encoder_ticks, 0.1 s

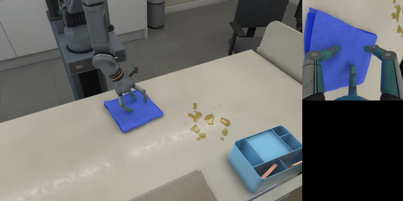R joints -5 43 135 119 30 -123, 471 125 42, 27 38 -89, 96 -13 23, 67, tips 0 -43 146, 35 20 146, -35 20 146. Torso joints 498. Camera 1159 -114 768, -65 29 -70, 42 91 0
1991,2534,3581,3397,2390,644,67,0,-43,146,35,20,146,-35,20,146,498

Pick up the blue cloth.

1990,2549,3578,3416,2399,619,79,0,-48,146,41,24,146,-41,24,146,498
